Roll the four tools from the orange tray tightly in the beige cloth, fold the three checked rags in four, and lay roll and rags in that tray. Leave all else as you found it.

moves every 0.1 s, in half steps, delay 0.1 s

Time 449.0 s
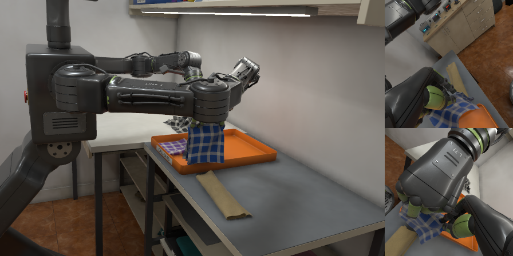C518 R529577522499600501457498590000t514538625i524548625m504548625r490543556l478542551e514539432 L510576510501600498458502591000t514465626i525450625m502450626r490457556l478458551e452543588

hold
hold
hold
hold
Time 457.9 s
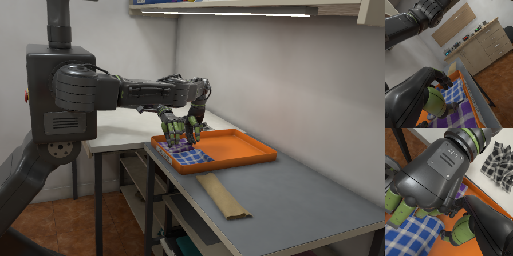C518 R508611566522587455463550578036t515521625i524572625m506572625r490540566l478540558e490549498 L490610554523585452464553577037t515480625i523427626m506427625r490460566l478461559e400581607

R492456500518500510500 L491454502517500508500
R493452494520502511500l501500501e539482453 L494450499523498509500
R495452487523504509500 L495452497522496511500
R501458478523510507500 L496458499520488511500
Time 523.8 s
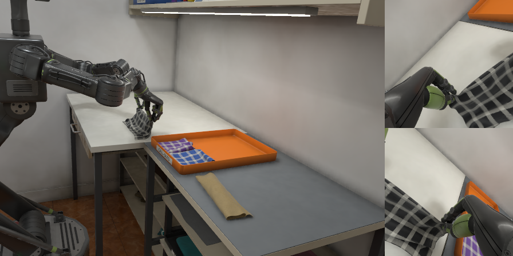C518 R460602610500600500588499547000t515537625i525549625m507551626r490542556l478542551e436556520 L441601661500600500405500467000t513461625i525451625m505449625r490457556l478458551e356569697

R465444492 L459444491
R463444492 L459444491
R465446492e504470501 L463446490
R471446494 L467448493
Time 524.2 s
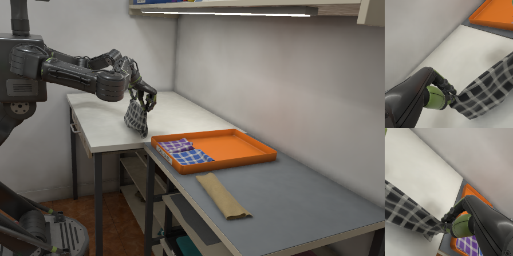C518 R453592608501600500588499547000t515537625i525549625m507551626r490543556l478542551e436552519 L434591659500600501405500467000t513461625i524451625m505449625r490457556l478458551e355565700

R476450497 L473450494
R480454498 L478454495
R486462499 L484462497
R492472498 L490474498
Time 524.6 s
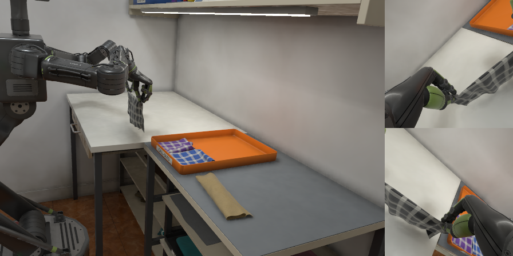C518 R449582607501600500588499547000t515537625i525549625m507551626r490543556l478542551e437546519 L428581658500600500405500467000t513461625i524451625m505449625r490457556l478458551e355561701

R494486499 L494484499
R496494499
hold
hold
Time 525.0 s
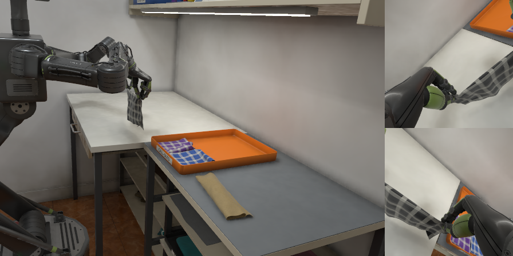C518 R448579607501600500588500547000t515537625i525549625m507551626r490543556l478542551e437545520 L428578658500600500405500467000t513461625i524451625m505449625r490457556l478458551e355559702

hold
hold
hold
hold
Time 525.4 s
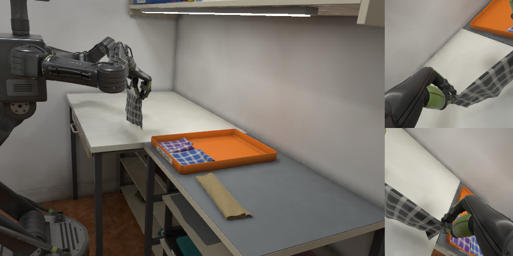C518 R448579607500600500588500547000t515537625i525549625m507551626r490543556l478542551e437545520 L428578658500600500405500467000t513461625i524451625m505449625r490457556l478458551e355559702

hold
hold
hold
hold
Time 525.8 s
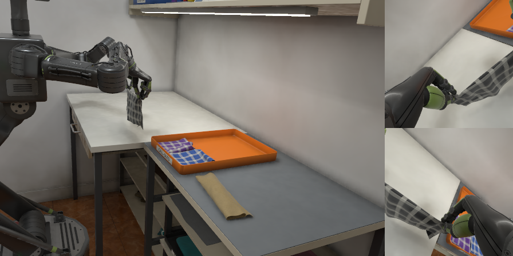C518 R448579607500600500588500547000t515537625i525549625m507551626r490543556l478542551e437545520 L428578658500600500405500467000t513461625i524451625m505449625r490457556l478458551e355559702

hold
hold
hold
hold
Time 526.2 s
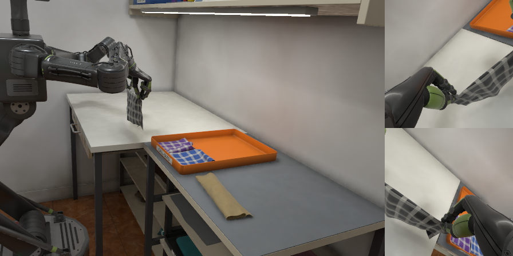C518 R448579607500600500588500547000t515537625i525549625m507551626r490543556l478542551e437545520 L428578658500600500405500467000t513461625i524451625m505449625r490457556l478458551e355559702

hold
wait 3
R492502498 L490502498
R484506497 L482506498
R478514497500500502500 L478514499
